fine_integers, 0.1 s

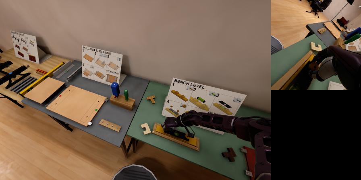R 406 -165 889, 0 -1 -100, 9 100 -1, 19, tips 13 23 104, 20 53 105, 5 55 104, -8 36 47, -18 35 43. Base. Camera 124 6 1586, 64 9 -77, 13 -99 0
40597,-16484,88902,-1345,-31343,146,1873,1339,2279,10436,2036,5331,10515,534,5493,10448,-815,3590,4705,-1842,3537,4271,0,0,0

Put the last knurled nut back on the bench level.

40866,-16091,88849,-10139,-29734,-99,375,1392,4456,9714,1843,4341,10209,510,4637,10080,-829,3521,4698,-1816,3540,4261,4,-20,-1
